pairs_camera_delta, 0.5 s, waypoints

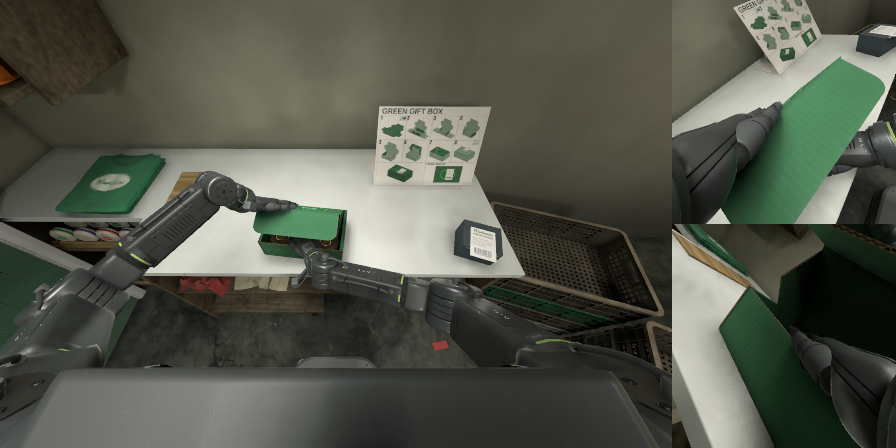R -113 91 751, -18 28 94, -43 -89 19, 24, tips 45 88 61, 22 120 81, 3 129 86, -15 120 84, -34 103 71. L -164 5 649, 25 80 55, -49 59 -64, 25, tips 47 -87 62, 22 -120 81, 4 -129 86, -15 -122 82, -34 -104 71. Base. Head 0 55. Camera 1522, 0 -57 -82

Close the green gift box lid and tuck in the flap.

R: position x=+2 y=+6 z=+7 rotation rx=-0.1 ry=+1.2 rz=-0.8 grip=+6 thumb thumb_x=+3 thumb_y=-5 thumb_z=+7 index index_x=+0 index_y=+0 index_z=+0 middle middle_x=+0 middle_y=-1 middle_z=+0 ring ring_x=+0 ring_y=+2 ring_z=-3 little little_x=+1 little_y=-1 little_z=+1 | L: position x=+43 y=-21 z=+68 rotation rx=-3.9 ry=-1.7 rz=+0.5 grip=-1 thumb thumb_x=+0 thumb_y=-1 thumb_z=+0 index index_x=+0 index_y=+0 index_z=+1 ring ring_x=+0 ring_y=+0 ring_z=+0 little little_x=+0 little_y=+1 little_z=+1 | base forward=+0 left=+0 turn_left=+0.0
